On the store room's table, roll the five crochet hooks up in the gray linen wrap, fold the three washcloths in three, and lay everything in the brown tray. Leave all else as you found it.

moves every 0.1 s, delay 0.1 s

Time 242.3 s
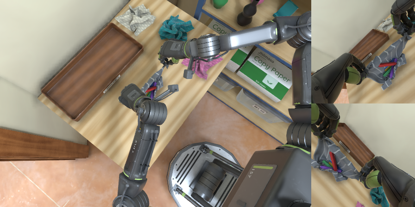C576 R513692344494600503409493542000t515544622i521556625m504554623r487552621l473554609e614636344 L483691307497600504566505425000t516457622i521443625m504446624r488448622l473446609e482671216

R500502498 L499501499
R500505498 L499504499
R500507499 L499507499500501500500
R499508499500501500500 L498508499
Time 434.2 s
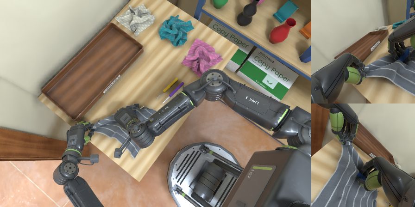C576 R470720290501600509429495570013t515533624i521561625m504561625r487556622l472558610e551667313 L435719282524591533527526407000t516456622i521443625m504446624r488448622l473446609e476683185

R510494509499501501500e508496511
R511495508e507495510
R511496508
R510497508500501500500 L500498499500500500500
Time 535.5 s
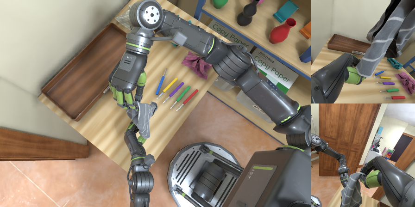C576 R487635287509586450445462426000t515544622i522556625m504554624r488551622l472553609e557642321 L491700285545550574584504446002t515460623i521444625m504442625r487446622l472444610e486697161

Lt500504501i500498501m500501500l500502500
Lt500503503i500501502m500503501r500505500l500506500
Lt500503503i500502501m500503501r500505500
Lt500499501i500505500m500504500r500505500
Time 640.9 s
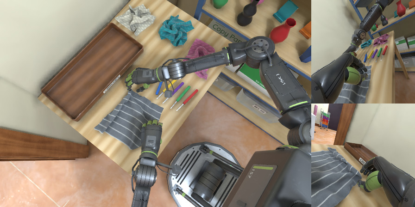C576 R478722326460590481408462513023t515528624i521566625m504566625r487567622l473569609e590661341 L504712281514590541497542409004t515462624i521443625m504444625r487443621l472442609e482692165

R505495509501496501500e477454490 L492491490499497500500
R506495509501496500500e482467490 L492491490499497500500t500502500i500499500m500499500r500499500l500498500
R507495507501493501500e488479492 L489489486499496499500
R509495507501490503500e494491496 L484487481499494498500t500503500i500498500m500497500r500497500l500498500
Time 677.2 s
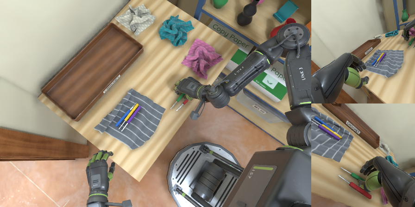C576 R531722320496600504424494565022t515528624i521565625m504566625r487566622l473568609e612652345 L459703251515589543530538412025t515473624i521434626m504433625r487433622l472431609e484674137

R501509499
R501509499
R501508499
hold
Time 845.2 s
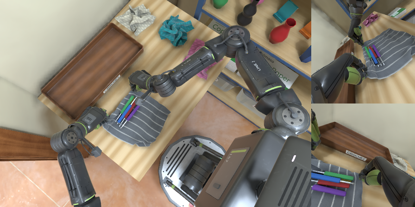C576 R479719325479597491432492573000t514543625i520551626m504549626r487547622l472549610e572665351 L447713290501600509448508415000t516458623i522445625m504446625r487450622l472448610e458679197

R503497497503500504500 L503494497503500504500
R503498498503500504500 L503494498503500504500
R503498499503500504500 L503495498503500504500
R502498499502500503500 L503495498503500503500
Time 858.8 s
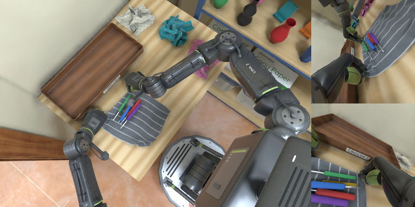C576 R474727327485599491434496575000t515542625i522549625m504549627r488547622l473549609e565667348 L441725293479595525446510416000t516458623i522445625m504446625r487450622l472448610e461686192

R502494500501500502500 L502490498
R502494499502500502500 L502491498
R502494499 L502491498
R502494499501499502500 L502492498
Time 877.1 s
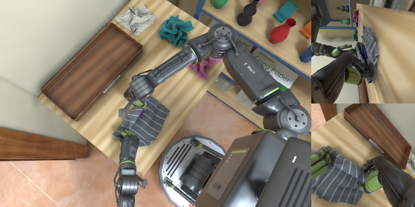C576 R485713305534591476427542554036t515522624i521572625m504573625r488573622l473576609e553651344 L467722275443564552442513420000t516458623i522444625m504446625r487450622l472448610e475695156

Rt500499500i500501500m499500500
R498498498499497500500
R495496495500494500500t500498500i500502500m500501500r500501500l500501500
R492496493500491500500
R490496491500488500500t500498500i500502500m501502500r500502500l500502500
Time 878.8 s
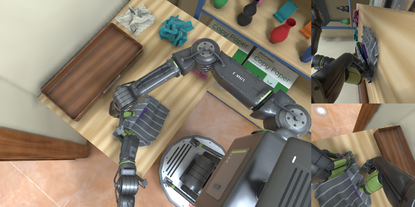C576 R473718295542591496410542510044t515517624i521577625m504577625r488577622l472579609e541656334 L467722275443564552442513420000t516458623i522444625m504446625r487450622l472448610e475695156

R505499499
R506499499t500501500r500499500l500499500
R507499500i500499500m500499500
R508499500
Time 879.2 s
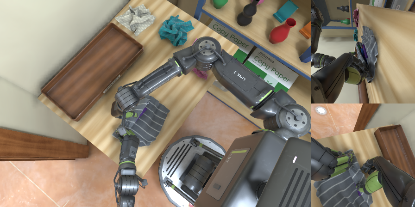C576 R475719295542591495410542510044t515518624i521576625m504577625r488577622l472579609e542655335 L467722275443564552442513420000t516458623i522444625m504446625r487450622l472448610e475695156

R507499500
R506499500
R506499499
R505499499
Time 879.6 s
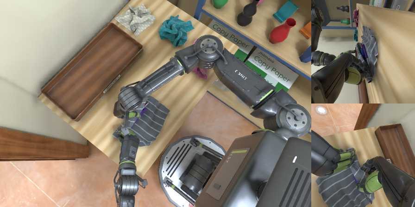C576 R477719295542591496410542510043t515518624i521576625m504576625r488576622l472578609e543655336 L467722275443564552442513420000t516458623i522444625m504446625r487450622l472448610e475695156

hold
R502499501
hold
hold
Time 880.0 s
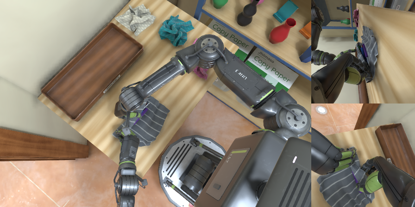C576 R478719295542591496410542510043t515518624i521576625m504576625r488576622l472578609e544655336 L467722275443564552442513420000t516458623i522444625m504446625r487450622l472448610e475695156

hold
hold
hold
hold
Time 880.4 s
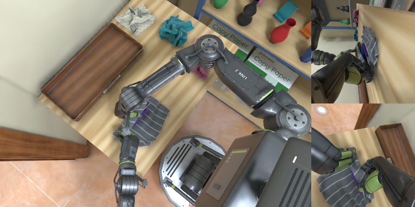C576 R478719295542591495410542510043t515518624i521576625m504576625r488576622l472578609e544655336 L467722275443564552442513420000t516458623i522444625m504446625r487450622l472448610e475695156

hold
hold
hold
hold
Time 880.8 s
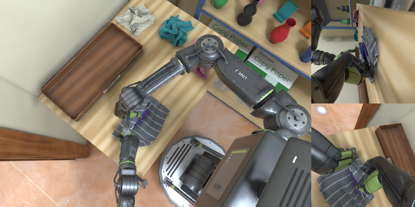C576 R478719295542591495410542510043t515518624i521576625m504576625r488576622l472578609e544655336 L467722275443564552442513420000t516458623i522445625m504446625r487450622l472448610e475695156

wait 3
R502499500t500501500r500495500l500495500
R503499499t500505500i500497500m500499500r500494500l500494500
R504499499t499500500i500500501m500500501r500498500l500498500
R504500500t500505500i500497500m500498500r500498500l500498500
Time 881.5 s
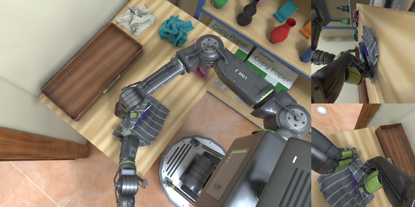C576 R478719295542591495410542510041t515519624i521575625m504576625r488572622l472574609e544655336 L467722275443564552442513420000t516458623i522445625m504446625r487450622l472448610e475695156

R504500500t500499500i500499500m500499500r500501500l500501500
R504500499t500505499i500496499m500498499r500497500l500497500
R504499499t500499500i500499500m500498500r500501500l500501500
hold
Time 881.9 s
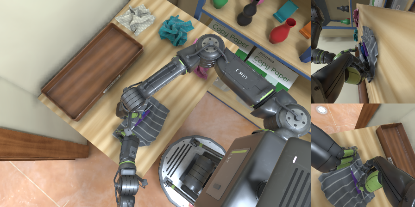C576 R479719294542591495410542510035t515523624i521572625m504574625r488571622l473573609e545655337 L467722275443564552442513420000t516458623i522445625m504446625r487450622l472448610e475695156

R502499500
Rt500499500l500501500
hold
hold
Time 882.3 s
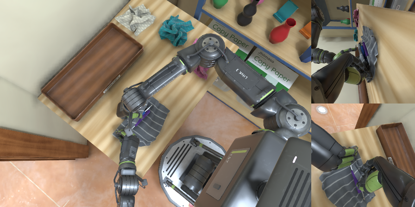C576 R480719294542591496410542510037t515521624i521572626m504573625r488572622l473574609e545655337 L467722275443564552442513420000t516458623i522445625m504446625r487450622l472448610e475695156

hold
hold
hold
hold
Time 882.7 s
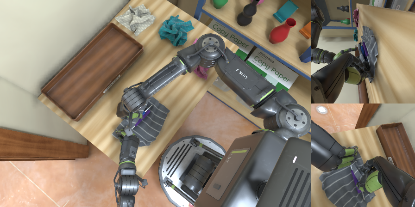C576 R480719294542591495410542510037t515521624i521572626m504573625r488572622l473575609e545655337 L467722275443564552442513420000t516458623i522445625m504446625r487450622l472448610e475695156

hold
hold
hold
hold
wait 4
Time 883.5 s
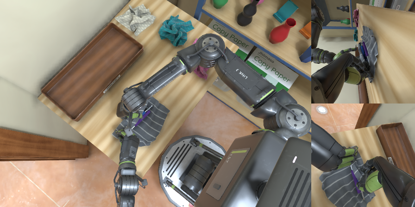C576 R480719294542591495410542510037t515521624i521572626m504573625r488572622l473575609e545655337 L467722275443564552442513420000t516458623i522445625m504446625r487450622l472448610e475695156

hold
hold
hold
hold
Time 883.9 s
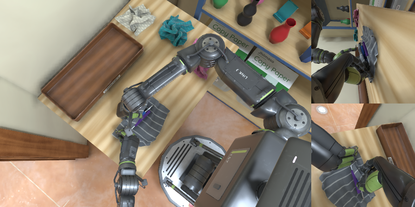C576 R480719294542591495410542510037t515521624i521572626m504573625r488572622l473575609e545655337 L467722275443564552442513420000t516458623i522445625m504446625r487450622l472448610e475695156

hold
hold
hold
hold
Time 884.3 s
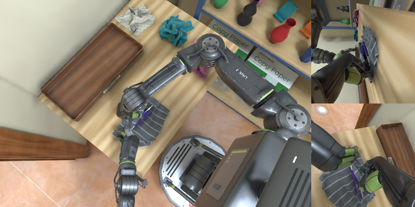C576 R480719294542591495410542510037t515521624i521572626m504573625r488572622l473575609e545655337 L467722275443564552442513420000t516458623i522445625m504446625r487450622l472448610e475695156

hold
hold
hold
hold
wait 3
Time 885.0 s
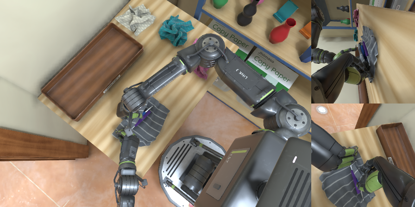C576 R480719294542591495410542510037t515521624i521572626m504573625r488572622l473575609e545655337 L467722275443564552442513420000t516458623i522445625m504446625r487450622l472448610e475695156

hold
hold
hold
hold
hold
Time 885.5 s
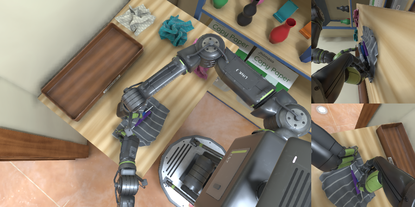C576 R480719294542591495410542510037t515521624i521572626m504573625r488572622l473575609e545655337 L467722275443564552442513420000t516458623i522445625m504446625r487450622l472448610e475695156

hold
hold
hold
hold
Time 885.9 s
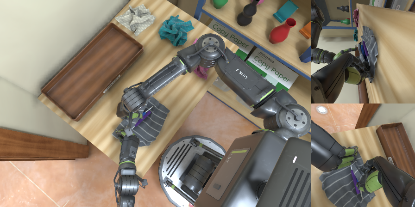C576 R480719294542591495410542510037t515521624i521572626m504573625r488572622l473575609e545655337 L467722275443564552442513420000t516458623i522445625m504446625r487450622l472448610e475695156

hold
hold
hold
hold
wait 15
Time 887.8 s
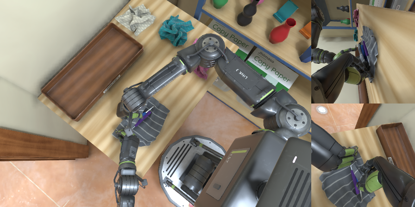C576 R480719294542591495410542510037t515521624i521572626m504573625r488572622l473575609e545655337 L467722275443564552442513420000t516458623i522445625m504446625r487450622l472448610e475695156

hold
hold
hold
hold
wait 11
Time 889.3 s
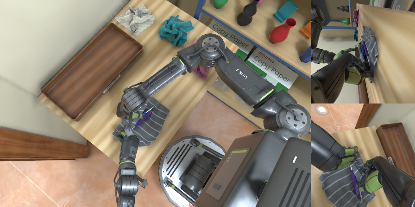C576 R480719294542591495410542510037t515521624i521572626m504573625r488572622l473575609e545655337 L467722275443564552442513420000t516458623i522445625m504446625r487450622l472448610e475695156

hold
R500500500t500501500i500499500r500496500l500495500
R499500500t500505499i500497499m500498499r500494500l500494500
R499500500t500504500i500495500m500495500r500496500l500496500
R499500500t500504500i500495500m500495500r500496500l500497500
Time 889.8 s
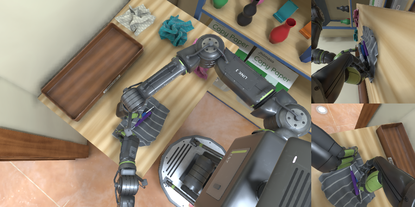C576 R479719294542591496410542510033t515523624i521571625m504572625r488568622l473570609e545655337 L467722275443564552442513420000t516458623i522445625m504446625r487450622l472448610e475695156

R499500501m500496500l500498500
R499500501t500503500i500495500m500495500r500496500l500496500
R499501501500500502500t500503500i500495500m500495500
R499501500500500504500t500504500i500495500m500495500r500496500l500495500
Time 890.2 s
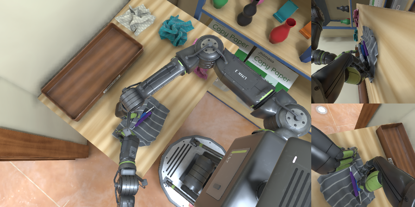C576 R478720294541591496409541510022t515527624i521564625m504565625r488564622l473566609e544656336 L467722275443564552442513420000t516458623i522445625m504446625r487450622l472448610e475695156

R500500501501500506500i500496500m500496500
R501500500501500507500t500504500i500495500m500495500r500495500l500495500
R501500500501500508500t500504500
R501500500501500509500i500496500m500495500r500496500l500496500
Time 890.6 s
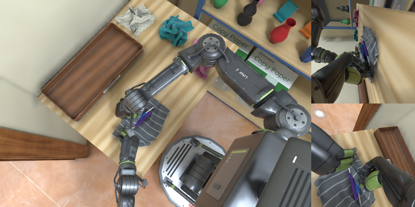C576 R477720294532595497406532510012t515531624i521559626m504559625r488559622l473561609e547657339 L467722275443564552442513420000t516458623i522445625m504446625r487450622l472448610e475695156

R501500500501500508500t500504500
R501499500501500507500t499504500i500495500m500495500r500494500l500495500
R500499500500500505500i500494500m500495500r500494500l500495500
R500499500500500503500t500504500i500494500m500495500r500494499l500495500
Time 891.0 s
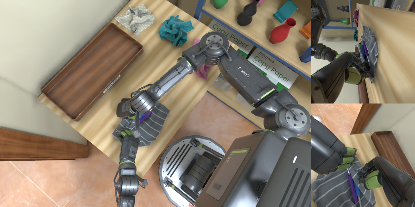C576 R476721294522597498403522511003t515536624i521554626m504554626r488554622l472556609e550658341 L467722275443564552442513420000t516458623i522445625m504446625r487450622l472448610e475695156

Rt500504500i500494499m500495500r500494499l500494500
Rt500504500i500494498m500495499r500495500l500495500
Rt500504500m500496500
Rt500505500m500497500
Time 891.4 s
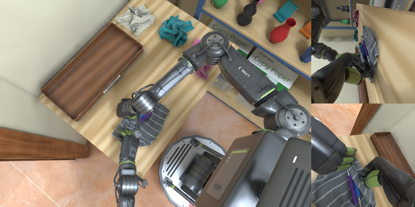C576 R476721294521598498403521511000t515538625i521548625m504548625r488547622l472550609e550658341 L467722275443564552442513420000t516458623i522445625m504446625r487450622l472448610e475695156

Rt500506500
Rt500507499
Rt501508499
Rt501507498i499498500m500498499
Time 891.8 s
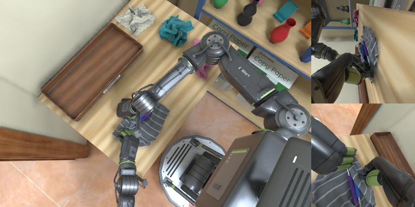C576 R476721294521598498403521511000t514540625i521550625m504548626r488547622l472549609e550658341 L467722275443564552442513420000t516458623i522445625m504446625r487450622l472448610e475695156

Rt502512496i499495498m500496498
Rt502517493i499491496m501495497
hold
Ri499492497
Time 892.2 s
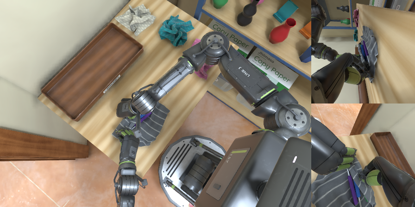C576 R476721294521598498403521511000t514542625i522548625m504547626r488547622l472549609e550658341 L467722275443564552442513420000t516458623i522445625m504446625r487450622l472448610e475695156

hold
hold
hold
hold
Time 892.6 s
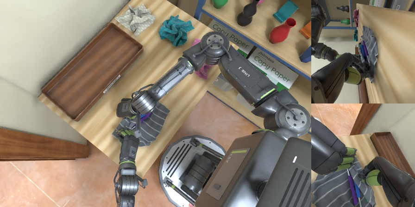C576 R476721294521598498403521511000t514543625i521549625m505547626r488547622l472549609e550658341 L467722275443564552442513420000t516458623i522445625m504446625r487450622l472448610e475695156

hold
hold
hold
hold
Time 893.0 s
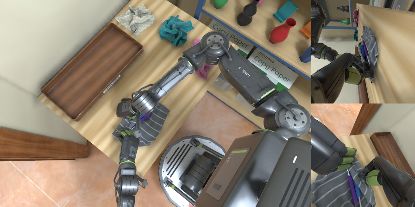C576 R476721294521598498403521511000t514543625i521549625m505547626r488547622l472549609e550658341 L467722275443564552442513420000t516458623i522445625m504446625r487450622l472448610e475695156

hold
hold
hold
hold
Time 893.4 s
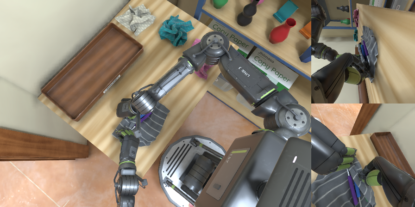C576 R476721294521598498403521511000t514543625i521549625m505547626r488547622l472549609e550658341 L467722275443564552442513420000t516458623i522445625m504446625r487450622l472448610e475695156

hold
hold
hold
hold
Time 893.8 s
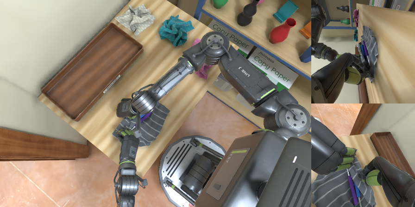C576 R476721294521598498403521511000t514543625i521549625m505548626r488547622l472549609e550658341 L467722275443564552442513420000t516458623i522445625m504446625r487450622l472448610e475695156

hold
R501497501
R502495501
R502494500
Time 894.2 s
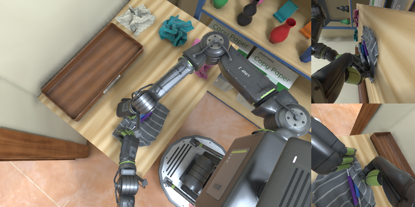C576 R476720295521598498403521511000t514543625i521549625m505548626r488547622l472549609e550658341 L467722275443564552442513420000t516458623i522445625m504446625r487450622l472448610e475695156

R503493500
R503491500
R504491500500501501500e502492502
R504491499
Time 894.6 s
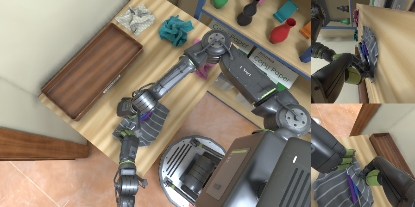C576 R477717294521598498403521511000t514543625i521549625m505548626r488547622l472549609e550655342 L467722275443564552442513420000t516458623i522445625m504446625r487450622l472448610e475695156

R505491499500502501500
R505492499500504501500t501500500i500501500m499503499r500504500l500503500
R505493499500505502500
R504494499500505502500i500502501m499503500l500503500
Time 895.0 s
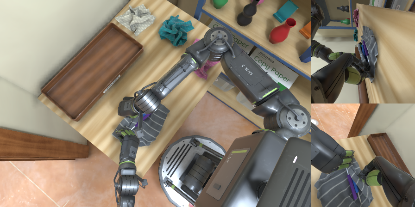C576 R478714294519598497403519515000t514542625i522549625m504549625r488549622l473551609e551654342 L467722275443564552442513420000t516458623i522445625m504446625r487450622l472448610e475694156

R504495500500504502500t501502499m500501500
Ri500501500
Rt501504499m500499500
Rt501504499m500499500
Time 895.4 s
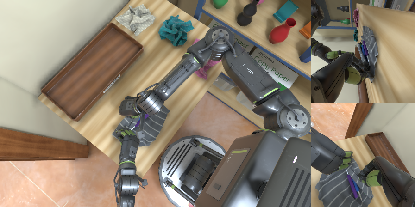C576 R479713294517599496403517519000t513541625i521550625m504551625r488551622l473553609e552653343 L467722275443564552442513420000t516458623i522445625m504446625r487450622l472448610e475694156

Rt501504499
Rt501503499i500502500
hold
hold
hold
hold
hold
hold
Ri501502500
hold
Rt501503499
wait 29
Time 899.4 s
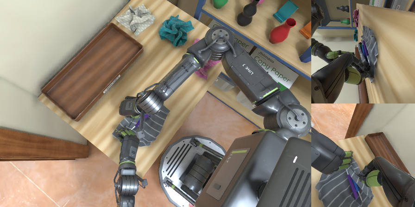C576 R479713294517598496403517519000t513541624i522549625m504550625r488551622l473553609e552653343 L467722275443564552442513420000t516458623i522445625m504446625r487450622l472448610e475694156

hold
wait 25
R502497504499499502500t501502499i501503501
R503494509497498504500t501500499i501505501m500502500r500502500l500502500
R504493513496497505500t501495500i501508501m500505500r500506500l500506500
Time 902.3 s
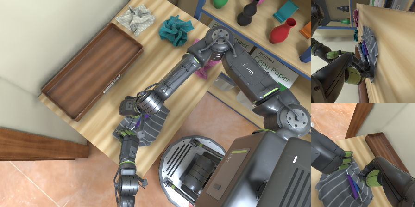C576 R479712295515599495403516518000t513541624i522550625m504550625r488551622l473553609e555653345 L467722275443564552442513420000t516458623i522445625m504446625r487450622l472448610e475694156

R504493516495496506500i500507500m500506500
R504492519494495507500t501493500i500510500m500507500r500507500l500506500
R505492521493494508500t500496500i500509500l500504500
R505493523493493509500t500495500i500507500m500505500r500505500l500505500
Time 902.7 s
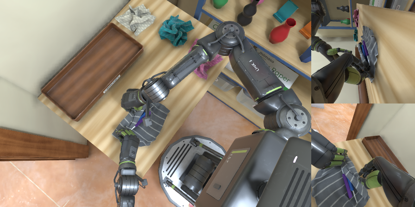C576 R480710301508599489401509512005t514536624i522555626m504556625r488557622l473559609e562655349 L467722275443564552442513420000t516458623i522445625m504446625r487450622l472448610e475694156

R505495525494492510500t500495500i499506500m500506500r500505500l500506500
R504496527494490511500t501496500i499503499
R504499528495489511500t501496500i499504500m500504500r500504500l500504500
R503501529497488512500t501498500i500502500
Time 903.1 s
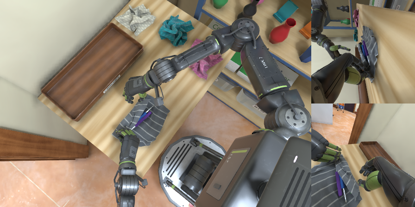C576 R481708312494598479400494497019t514530624i521564625m504563625r488563622l473566609e580659355 L467722275443564552442513420000t516458623i522445625m504446625r487450622l472448610e475694156

R503502528498488511500t500497500i500502500m500503500r500503500l500503500
R503502527498488511500t500498500
R503502526499487512500t500498500i500502500m500503500r500503500l500503500
R503503525499487512500
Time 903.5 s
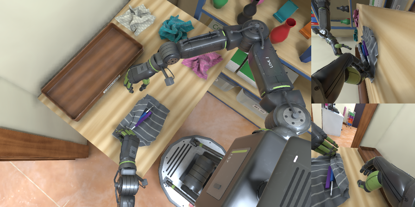C576 R481709323484595474404479483024t515527624i521566625m504566625r488566622l473569609e586663355 L467722275443564552442513420000t516458623i522445625m504446625r487450622l472448610e475694156

R503504524499487512500t500498500i500502500m500502500r500502500l500502500
R502505522498488512500
R502505520498488512500t500498500i500502500m500501500r500502500l500502500
R502506518498489512500
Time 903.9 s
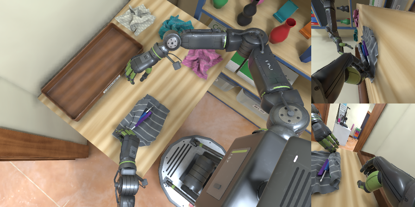C576 R482710333473591467414462467028t515526624i521568626m504569625r488569622l473571609e589673353 L467722275443564552442513420000t516458623i522445625m504446625r487450622l472448610e475694156

R501508516498490512500m500501500e491517493
R501510514498491511500
R501511513498492510500t500499500i500501500
R501510510498493510500
